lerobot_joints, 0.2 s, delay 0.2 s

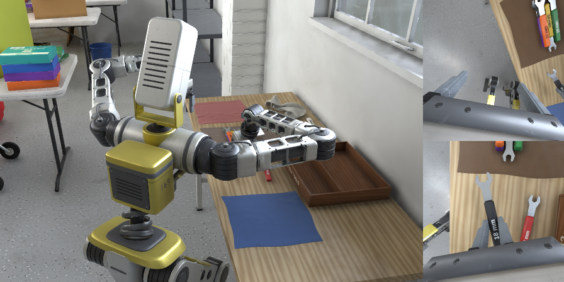R joints 94 51 -92 122 -93 73 20, 402 -122 67, 18 24 -95, 80 -60 0, 20. L joints 118 42 -99 97 112 -97 54, 439 187 197, 0 0 -100, 0 -100 0, 110. Torso joints 220. Base. Camera -884 -681 866, 78 42 -47, 47 -88 0
{"right_j1.pos": 94.1, "right_j2.pos": 50.5, "right_j3.pos": -91.9, "right_j4.pos": 122.1, "right_j5.pos": -92.8, "right_j6.pos": 73.0, "right_j7.pos": 19.5, "right_grip.pos": 18, "left_j1.pos": 118.2, "left_j2.pos": 42.2, "left_j3.pos": -99.3, "left_j4.pos": 96.8, "left_j5.pos": 111.7, "left_j6.pos": -97.4, "left_j7.pos": 54.3, "left_grip.pos": 100, "t1.pos": 219.8, "forward.pos": 0.0, "left.pos": 0.0, "turn_left.pos": 0.0}

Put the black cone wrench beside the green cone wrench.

{"right_j1.pos": 94.2, "right_j2.pos": 36.3, "right_j3.pos": -93.0, "right_j4.pos": 101.8, "right_j5.pos": -92.5, "right_j6.pos": 71.9, "right_j7.pos": 18.9, "right_grip.pos": 0, "left_j1.pos": 118.3, "left_j2.pos": 42.2, "left_j3.pos": -99.2, "left_j4.pos": 96.7, "left_j5.pos": 111.8, "left_j6.pos": -97.5, "left_j7.pos": 54.3, "left_grip.pos": 100, "t1.pos": 218.9, "forward.pos": 0.0, "left.pos": 0.0, "turn_left.pos": 0.0}
